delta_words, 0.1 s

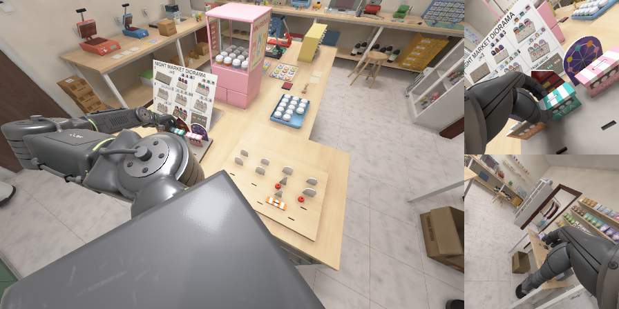R 550 161 -133, 32 92 21, 77 -38 50, 81, tips 13 -10 103, 18 89 104, 3 90 105, -11 90 102, -24 88 86. L -297 553 568, 11 99 9, -34 12 -93, 25, tips 12 -19 105, 20 -56 106, 6 -57 105, -9 -35 48, -18 -35 43. Base. Head 57 54. Camera 1474, 0 80 59, 100 0 0

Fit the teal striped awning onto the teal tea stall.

R right 0 tipaway 0t500500500r500500500 L left 1 up 8 near 1 tipaway 4 tipright 2 open 5t500503500i500495500m500496500r500500501l500500500 B500500500 E499500
